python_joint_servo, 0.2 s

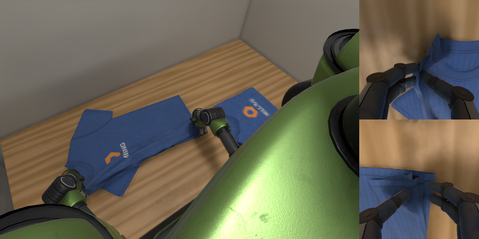R joints 13 -12 101 10 -47 165, 456 -291 860, 5 0 -100, -100 3 -5, 29, tips 0 -23 145, 12 23 146, -12 23 146. L joints 17 -7 100 21 -59 146, 473 302 882, 0 0 -100, 98 -21 0, 0, tips 0 7 142, 12 -9 145, -12 -8 144. Torso joints 757. Base. Camera 59 123 1769, 45 -34 -82, -57 -82 3
right.servo_j([0.228, -0.210, 1.762, 0.181, -0.821, 2.875])
right.gripper.move(0.029)
right.move_thumb(0.000, -0.023, 0.145)
right.move_index(0.012, 0.023, 0.146)
right.move_middle(-0.012, 0.023, 0.146)
left.servo_j([0.290, -0.118, 1.752, 0.373, -1.034, 2.543])
left.gripper.move(0.000)
left.move_thumb(0.000, 0.007, 0.142)
left.move_index(0.012, -0.009, 0.145)
left.move_middle(-0.012, -0.008, 0.144)
torso.move(0.757)
base.move(0.000, 0.000, 0.000)

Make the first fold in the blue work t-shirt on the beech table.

right.servo_j([0.223, -0.208, 1.748, 0.178, -0.800, 2.883])
right.gripper.move(0.013)
right.move_thumb(0.000, -0.010, 0.141)
right.move_index(0.012, 0.014, 0.144)
right.move_middle(-0.012, 0.014, 0.144)
left.move_thumb(0.000, -0.015, 0.129)
left.move_index(0.012, 0.010, 0.136)
left.move_middle(-0.012, 0.008, 0.136)
